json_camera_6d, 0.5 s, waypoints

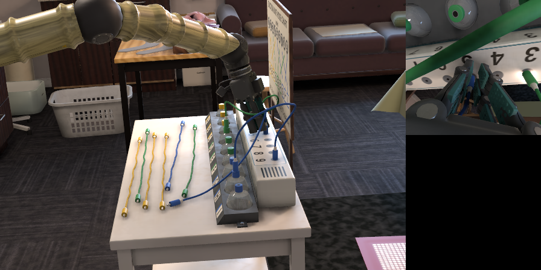R 159 -29 1906, 33 92 20, 41 -33 85, 13. Base. Camera 1515, -6 -94 -33
{"arm": {"position": [0.159, -0.029, 1.906], "rotation": [-0.851, 0.195, 0.487, 0.410, -0.333, 0.849], "gripper": 0.013}, "base": [0.000, 0.000, 0.000]}

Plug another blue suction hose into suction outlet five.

{"arm": {"position": [0.158, -0.031, 1.905], "rotation": [-0.854, 0.188, 0.485, 0.409, -0.333, 0.849], "gripper": 0.025}, "base": [0.000, 0.000, 0.000]}
